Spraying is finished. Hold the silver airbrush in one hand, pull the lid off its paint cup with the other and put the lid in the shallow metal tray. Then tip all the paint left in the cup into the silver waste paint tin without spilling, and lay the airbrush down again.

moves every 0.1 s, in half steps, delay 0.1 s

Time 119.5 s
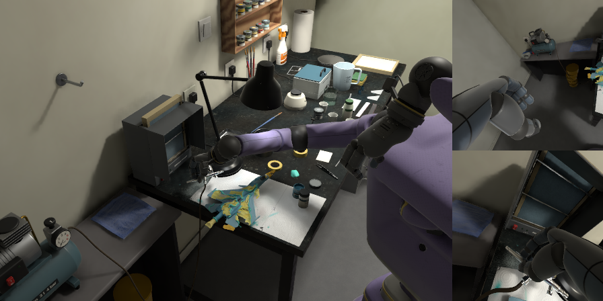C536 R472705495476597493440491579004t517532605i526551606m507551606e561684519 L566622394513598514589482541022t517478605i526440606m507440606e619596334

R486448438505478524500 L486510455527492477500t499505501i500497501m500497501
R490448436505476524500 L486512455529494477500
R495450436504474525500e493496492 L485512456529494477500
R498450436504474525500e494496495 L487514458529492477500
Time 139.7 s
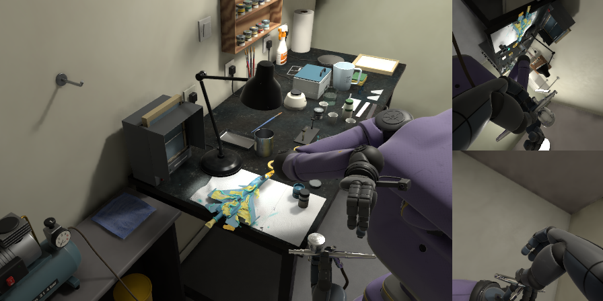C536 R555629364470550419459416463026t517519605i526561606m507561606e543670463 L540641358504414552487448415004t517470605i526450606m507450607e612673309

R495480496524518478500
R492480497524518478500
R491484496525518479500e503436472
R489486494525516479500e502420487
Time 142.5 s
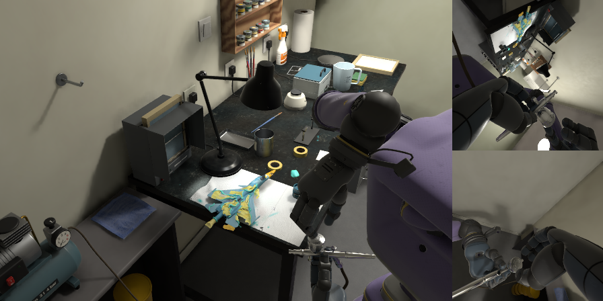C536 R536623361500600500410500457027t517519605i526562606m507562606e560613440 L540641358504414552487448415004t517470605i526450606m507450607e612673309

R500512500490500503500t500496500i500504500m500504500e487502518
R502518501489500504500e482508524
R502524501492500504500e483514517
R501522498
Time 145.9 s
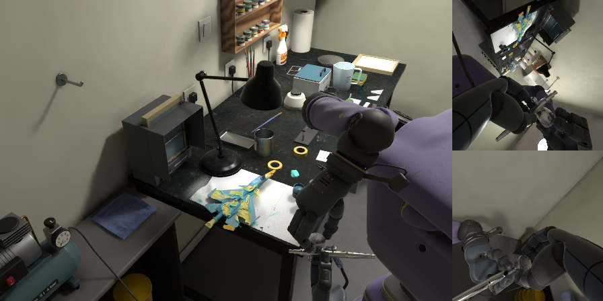C536 R535630360498600493410495457032t516516606i526563607m507563607e556615445 L540641359504414552486448415004t516470605i526450606m507450606e612673309

Rt501500500i500501500m500501500
R503496502t500501500
R503494502
R503492502
hold
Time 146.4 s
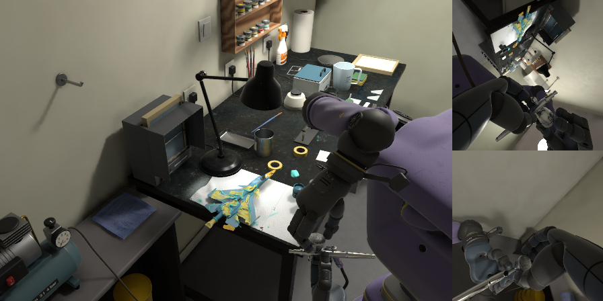C536 R535629360498600493410495457033t517516606i526564607m507564607e556615445 L540641359504414552487448415004t516470605i526450606m507450606e612673309

hold
R503498502
hold
hold
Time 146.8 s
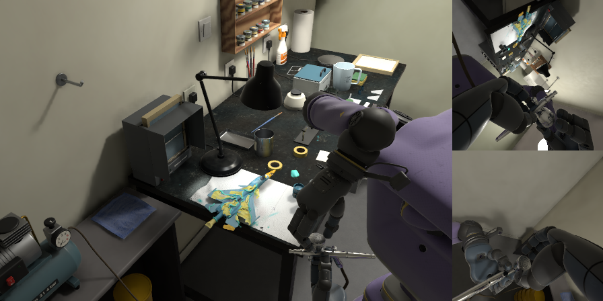C536 R535629360498600493410495457033t517516606i526564607m507564607e556615445 L540641358504414552487448415004t516470605i526450606m507450606e612673309

Rt500506500i500495500m500495500
hold
Rt500506500i500495500m500495500
Rt500502500i500499500m500500499
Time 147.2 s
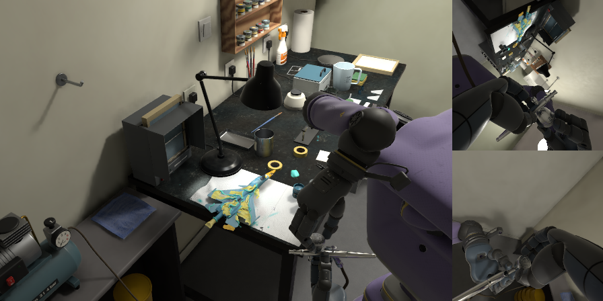C536 R535629360498600493410495457025t517520606i526560607m507560607e556615445 L540641358503414552487448415004t516470605i526450606m507450606e612673309

Rt500505499i500498499m500499500
hold
Rt500506498i500496499m500498499
hold
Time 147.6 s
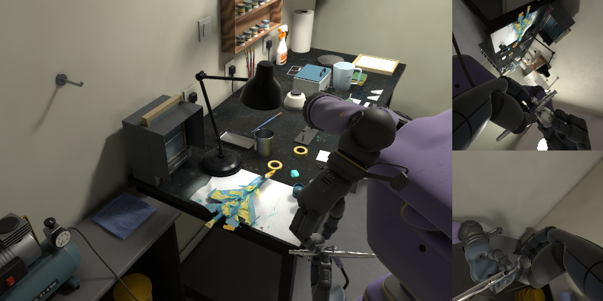C536 R535629360498600493410495457024t517521606i526560606m507560607e556615445 L540641358503414552487448415004t516470605i526450606m507450606e612673309

hold
Rm500498500
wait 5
Rt501511498i500493498m500497499
Rt502518495i500489496m500494498
Rt502522494i500486495m500492498
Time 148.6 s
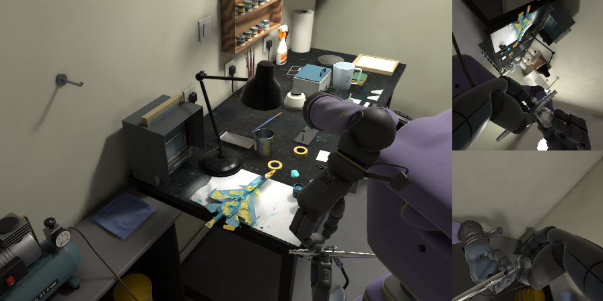C536 R535629360498600493410495457023t517521605i526559606m507559606e556615445 L540641358503414552486448415004t516470605i526450606m507450606e612673309

hold
hold
R500494503
R500490503
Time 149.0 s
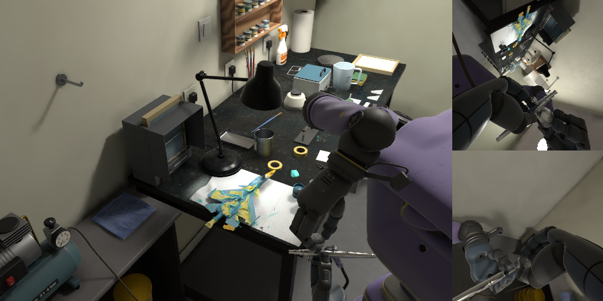C536 R535629360498600493410495457021t517522605i526559606m507559606e556615445 L540641358503414552487448415004t516470605i526450606m507450606e612673309

R500488503
R500486503
R499482504
R499480504
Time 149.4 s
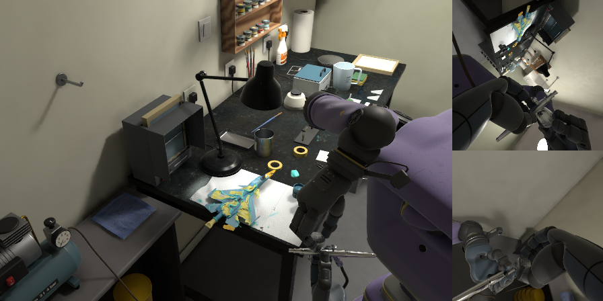C536 R535627360498600493410495457021t517522606i526558606m507558606e557614445 L540641359504414552487448415004t516470605i526450606m507450606e612673309

R502486504
R503492502
hold
hold
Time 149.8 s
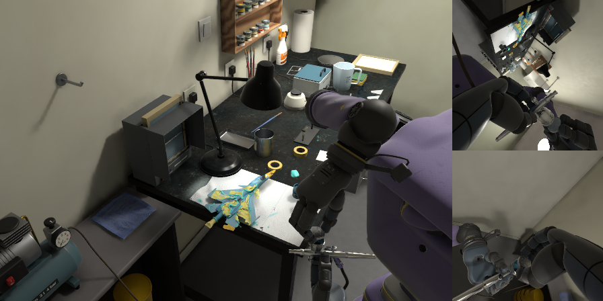C536 R535625361498600493410495457021t517522606i526558606m507559606e558613444 L540641359504414552486448415004t516470605i526450606m507450606e612673309

hold
hold
hold
hold
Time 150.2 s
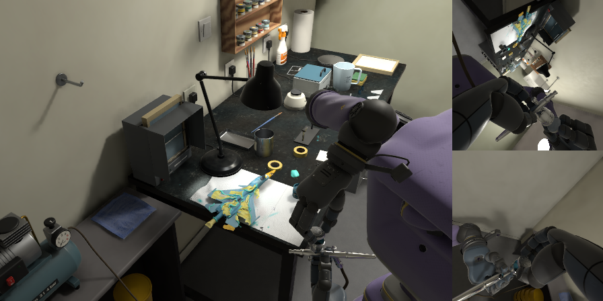C536 R535625361498600493410495457021t517522606i526558606m507559606e558613444 L540641358504414552487448415004t516470605i526450606m507450606e612673309

hold
R502492504
R502486504t501517495i500489496m500495498
R504480508500502500500t501514496i500491497m500496499
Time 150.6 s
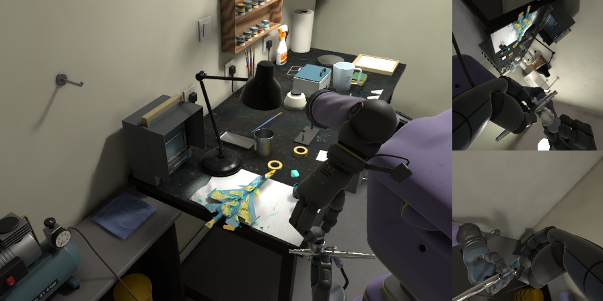C536 R535624361498600493410495457021t517522606i526558606m507559606e558613444 L540641358504414552487448415004t516470605i526450606m507450606e612673309

R506474515502502501500t501512497i500492497
R510466530504504501500t500511497i500493497m500497499 Lt506465480i500526483
R516460549506506502500t500510498i500494498
R522460571506510502500t500509498m500497499e499472544
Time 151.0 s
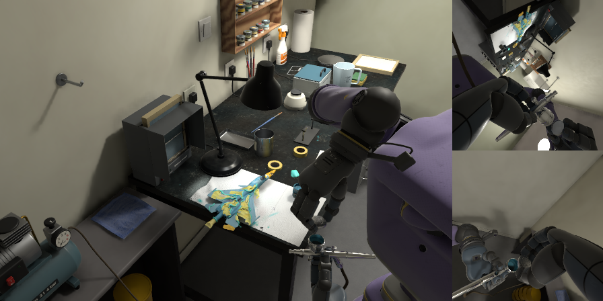C536 R536619365497600495409495459022t517522606i526559606m507559606e559609447 L540641358504414552487448415004t517470605i526450606m507450606e612673309

R525464588506512502500i500494498e503458567
R525470598506514502500m500497499e509452582
R524474602505514504500t500508498e507464585
R522478605504514505500i500495498e506476586
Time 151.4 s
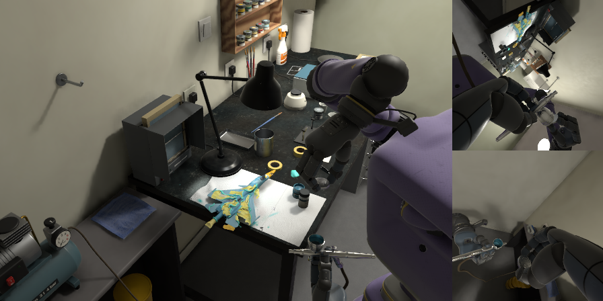C536 R540612382495600499406495466022t517521606i526559606m507559606e560601460 L540641359504414552487448415004t517470605i526450606m507450606e612673309

R518482607501514506500e509480592
R515490608501516506500e507490592
R513498607500516507500m500498500e503504587
R508506608500516507500e500516587
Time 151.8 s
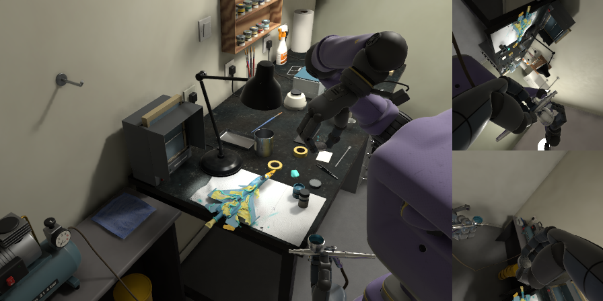C536 R544609408490600500403491478022t517521606i526559606m507559606e562597485 L540641359504415552487448415004t517470605i526450606m507450606e612673309

R500516607501516506500e500524587
R498526603501516506500
R495534601501516508500
R487544595501516508500
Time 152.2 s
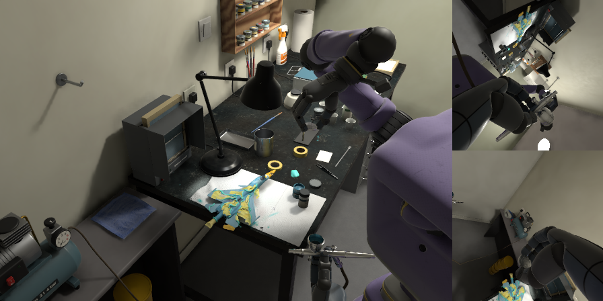C536 R544614431485599501402485490023t517521605i526559606m507560606e563604505 L540641359504415552487448415004t517470605i526450606m507450606e612673309

R483554587500516507500
R481562580500516507500
R477568575500516507500e509560569
R473574570501514506500e512562564
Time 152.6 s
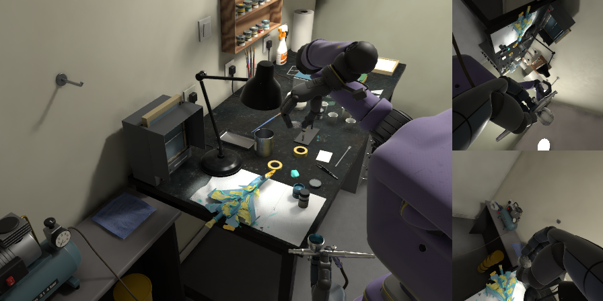C536 R540625447480598503402480501023t517521605i526559606m507560606e563613517 L540641359503415552487448416004t517470605i526450606m507450606e612673309

R471578563501512506500e512566554
R468582556500512507500e514568548
R466584549498512506500e516566542
R466584542499510504500
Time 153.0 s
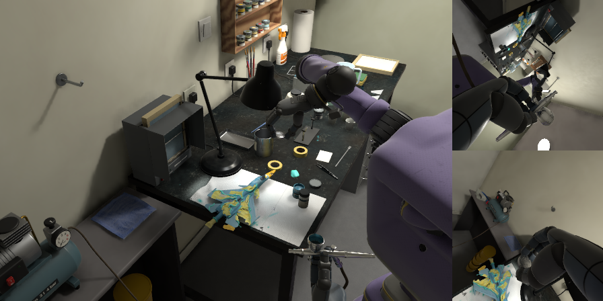C536 R533643462476597505404475510022t517521605i526559606m507560606e567627530 L540642359503415552486448416004t517470605i526450606m507450606e612673309

R466588539501510506500
R464590535501510506500
R463590533499510504500
R462590531498508506500
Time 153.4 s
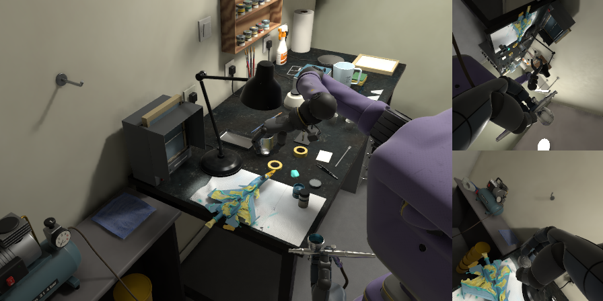C536 R523665472473596507406472519022t517521605i526559606m507560606e572643539 L540641359503415552487448416004t517470605i526450606m507450606e612673309

R460590530498508506500
R464588535498508503500
R471580543499508502500
R479570559498508499500
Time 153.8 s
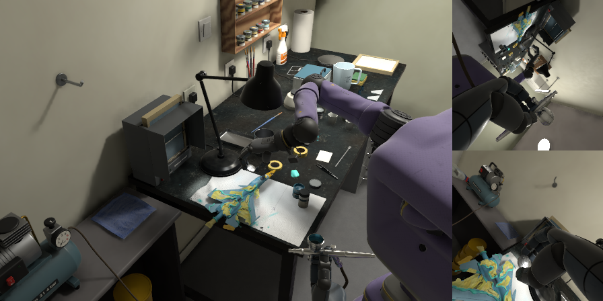C536 R515686479471595508408470525022t517521605i526559606m507560606e577650543 L540641359503415552486448416004t517470605i526450606m507450606e612673309

R485560571496508495500
R489552586496508492500
R491544593496508492500
R495536598494508491500e562518521
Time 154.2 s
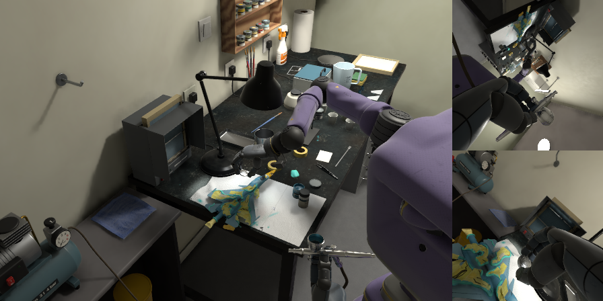C536 R511700496475597508409474531022t517521605i526559606m507560606e589654549 L540641359503415552486448416004t517470605i526450606m507450606e612673309

R495532601496508489500e557518517
R494526602496510492500e549516511
R494522605496510492500e538510509
R496516606496510492500e532508507
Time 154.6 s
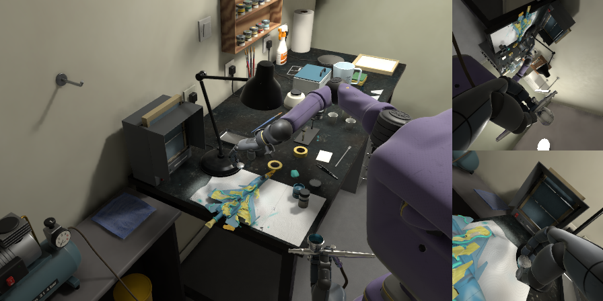C536 R510707519483598505409482538022t517521605i526559606m507560606e602658553 L540641359504415552487448416004t517470605i526450606m507450606e612673309

R495512604496510492500
R494508605497512490500
R495504608499512492500
R496500606498510493500
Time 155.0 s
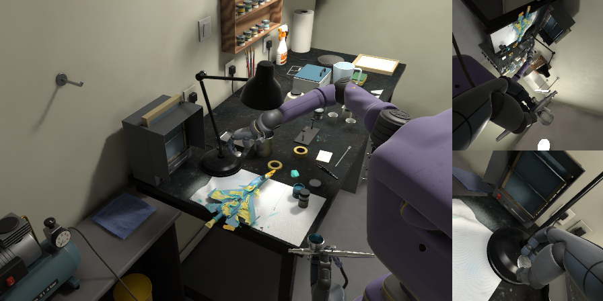C536 R508711542491599504412490546022t517521605i526559606m507560606e606658553 L540641359503415552486448416004t517470605i526450606m507450606e612673309

R496498606498512493500e493500500
R494496605498512493500e482502497
R495494604498512493500e475498497
R497500588496510495500
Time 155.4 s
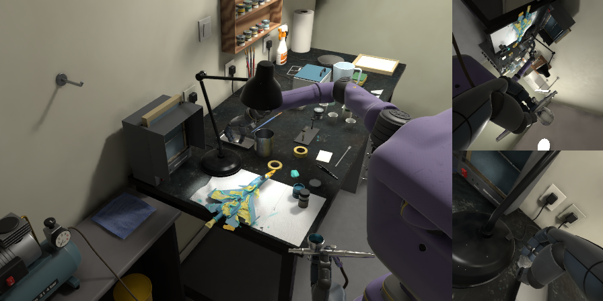C536 R507711563496600502415495553022t517521605i526559606m507560606e605658553 L540641359503415552486448416004t517470605i526450606m507450606e612673309

R499510569498508496500
R500516547500506497500
R500518530
R502514514
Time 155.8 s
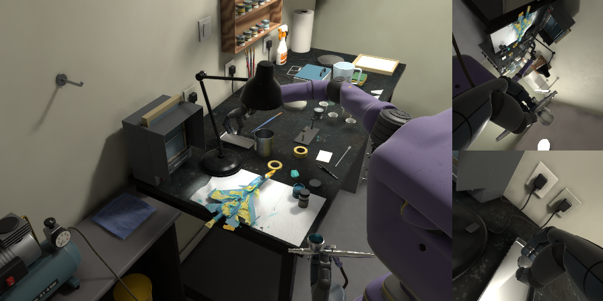C536 R507714580500600500419500558022t517521605i526559606m507560606e599656552 L540641359503415552486448416004t517470605i526450606m507450606e612673309

R503510502
R503504500
hold
hold
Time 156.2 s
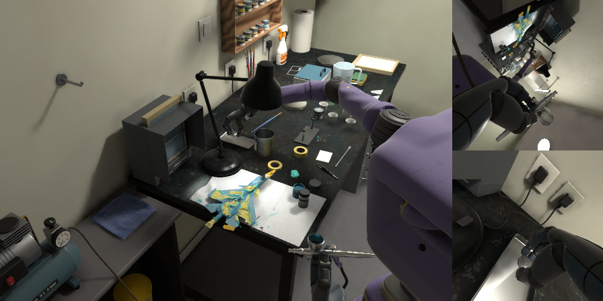C536 R507717581499600500419500558022t517521605i526559606m507560606e598656552 L540641359503415552486448416004t517470605i526450606m507450606e612673309

hold
hold
hold
R504494495
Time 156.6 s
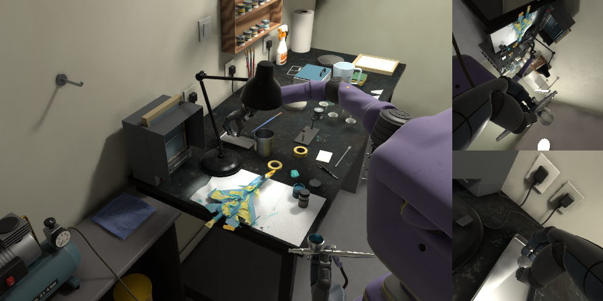C536 R507717581499600500419500558022t517521605i526559606m507560606e598656552 L540641359503415552486448416004t517470605i526450606m507450606e612673309

hold
hold
hold
R501498498
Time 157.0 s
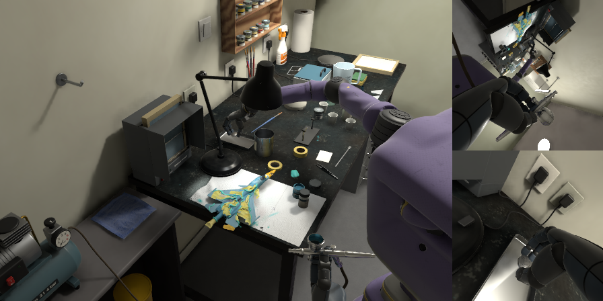C536 R507717581499600500419500558022t517521605i526559606m507560606e599656552 L540641359503415552487448416004t517470605i526450606m507450606e612673309

R501500498
R503502500
R503504500
R501506498
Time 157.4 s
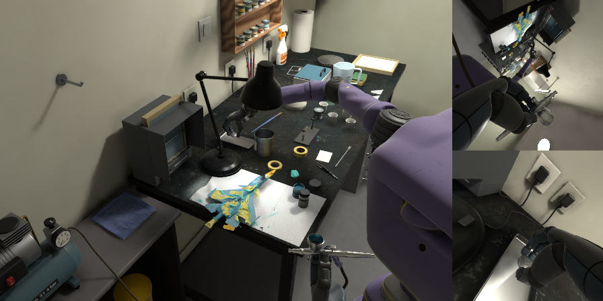C536 R507717581499600500419499558022t517521605i526559606m507560606e598656552 L540641359503415552486448416004t517470605i526450606m507450606e612673309

R501506498
R503506500
R503506500501500498500
R503506500
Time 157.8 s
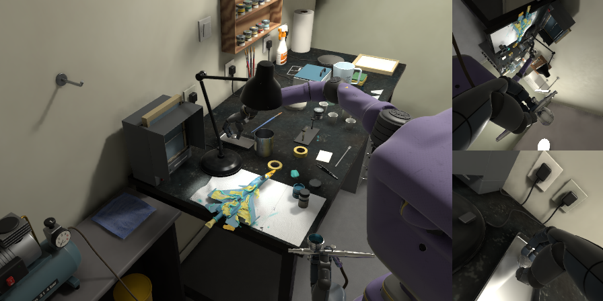C536 R507720580499600500419499558022t517521605i526559606m507560606e598656552 L540641359503415552486448416004t517470605i526450606m507450606e612673309

R501506498
R501506498 Lt505466481
R501506498
R502506497
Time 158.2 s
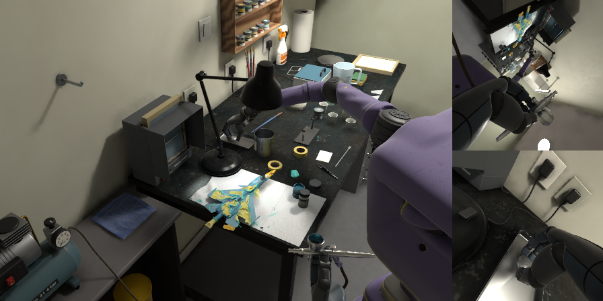C536 R506722581500600501419500558022t517521605i526559606m507560606e596656551 L540641359503415552486448416004t517470605i526450606m507450606e612673309

R502506497498502499500
R503496500500500500500t500507499i500494498
hold
hold
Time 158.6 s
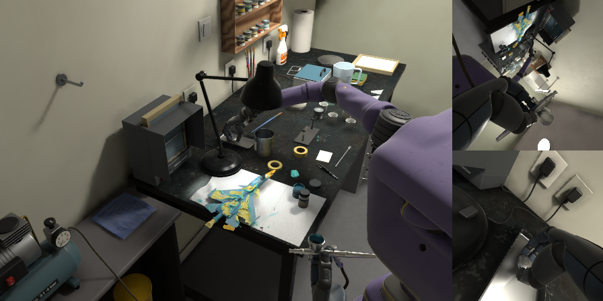C536 R506722580500600501419500558023t516521605i526560606m507560606e596656551 L540641359503415552486448416004t517470605i526450606m507450606e612673309

hold
hold
hold
hold
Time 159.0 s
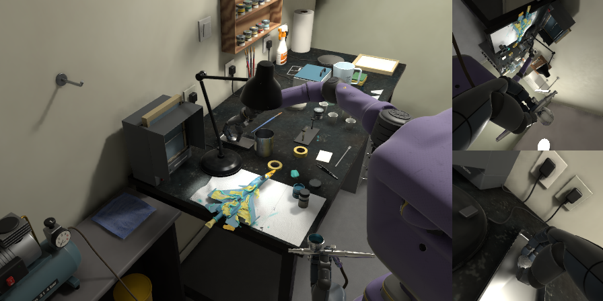C536 R506722580500600501419500558023t516521606i526559606m507559606e596656551 L540641359503415552486448416004t517470605i526450606m507450606e612673309

hold
hold
hold
hold
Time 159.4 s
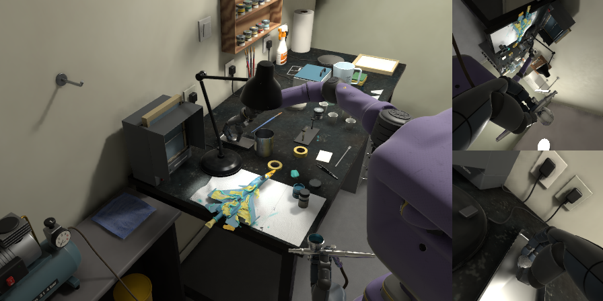C536 R506722580500600501419500558023t516521606i526559606m507559606e596656551 L540641359503415552486448416004t517470605i526450606m507450606e612673309

Rt501507498
Rt501503499i500497499m500499499
R503496500498500499500t500499500i500501500m500501500
Rt500498500i500503500m500503500
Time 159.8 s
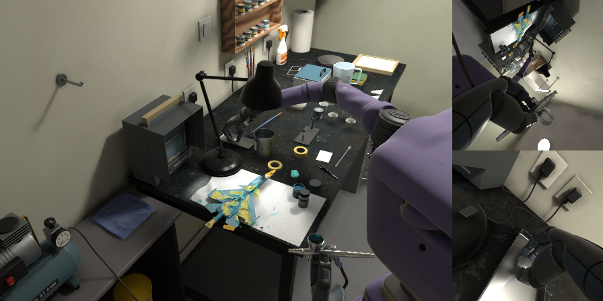C536 R506722580500600500419500558023t517521605i526560606m507560606e596656551 L540641359503415552486448416004t517470605i526450606m507450606e612673309

Rt499497500i500504500m500504500
hold
Rt500498500i500501500
hold
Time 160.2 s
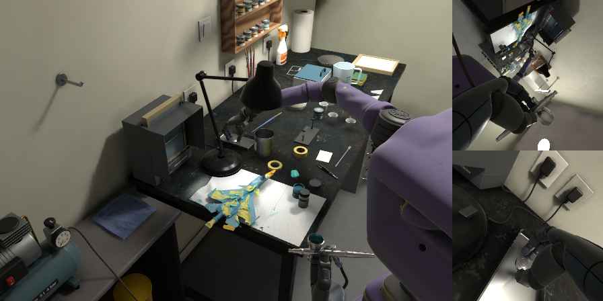C536 R506722581501600500419501558030t516518605i526563606m507563606e596656551 L540641359503415552486448416004t517470605i526450606m507450606e612673309

hold
R502494497
R502488497t500499500m500499500
R503478500m500500501
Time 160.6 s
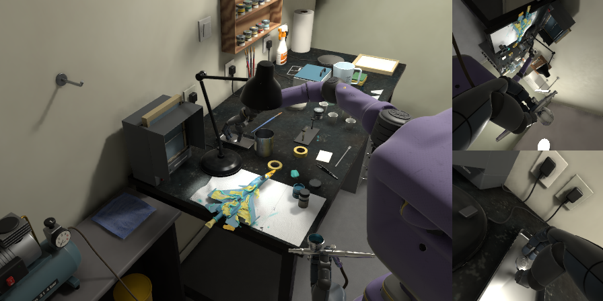C536 R506722580501600500419501558030t516517606i526563606m507563606e596656551 L540641359503415552486448416004t517470605i526450606m507450606e612673309

R503468500m500500501
R503462490500498503500
R504458478500494503500
R507462460500488503500t501500500
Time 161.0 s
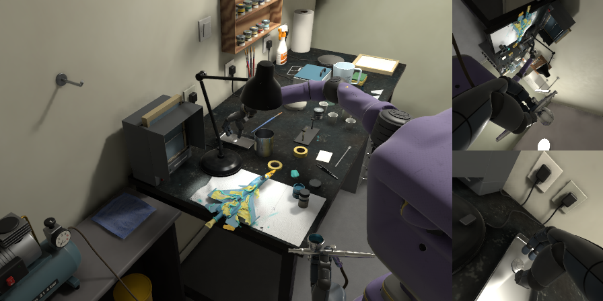C536 R507716579500600500418500557031t516517605i526563607m507563607e599656552 L540641359503415552486448416004t517470605i526450606m507450606e612673309

R507470440502482504500
R510482423502478504500
R511488404501474506500e526508505
R513492395500470507500e520510503
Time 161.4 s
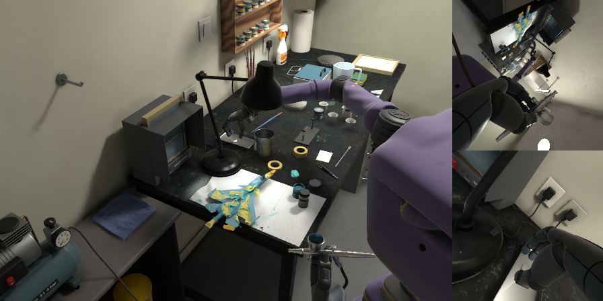C536 R508711565497600501411497545031t517517606i526563607m507563607e606657553 L540641359503415552486448416004t517470605i526450606m507450606e612673309

R514492394498468506500e516506502
R514492394496468505500e507504500
R513490395495470506500
R513488395495470506500
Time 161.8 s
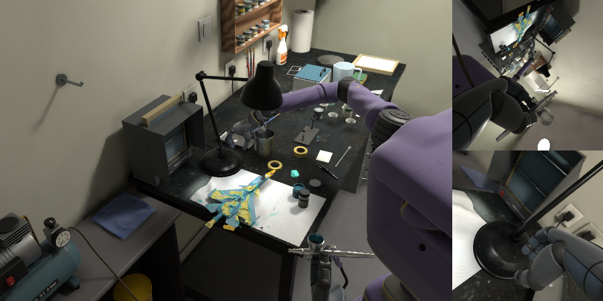C536 R510710542493600498403493523031t517517606i526563607m507563607e609658554 L540641359503415552486448416004t517470605i526450606m507450606e612673309

R513486395494470505500
R510484396492470504500
R510484396491470506500e481504499
R511482394490472507500
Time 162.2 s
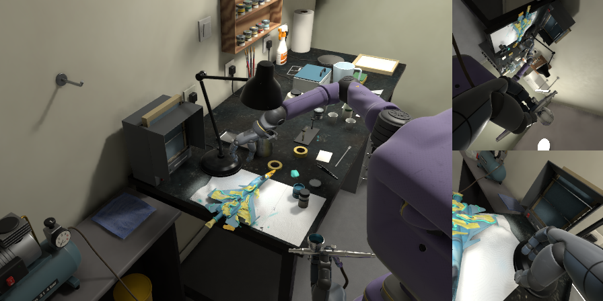C536 R512707519490599492401490501031t517517606i526563607m507563607e607657554 L540641359504415552486448416004t517470605i526450606m507450606e612673309

R512480397490472507500
R513480398488472506500
R513478398486472505500
R515474399486474505500
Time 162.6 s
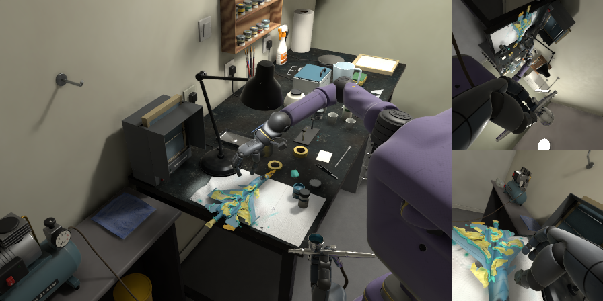C536 R514704496487597481403484481031t517517606i526563607m507563607e601656553 L540641359503415552487448416004t517470605i526450606m507450606e612673309

R518472399485474506500e461498489
R519472400484474508500e460498487
R518470401484476508500e456494485
R521466401481476509500
